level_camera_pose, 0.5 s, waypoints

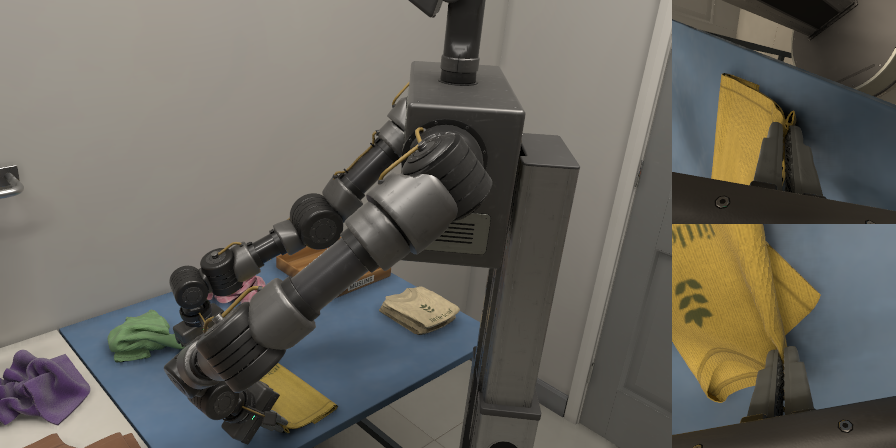R -257 927 1260, 16 98 13, -73 21 -66, 4. L -80 927 1047, 54 71 45, -52 70 -48, 5. Base. Camera 1755, 2 41 91, 100 -4 0
R436732565516598513427521434004 L480732512554571545448570452005 B500500500

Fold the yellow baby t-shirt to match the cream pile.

R438727568508599513427515433000 L484726515548576543444565448003
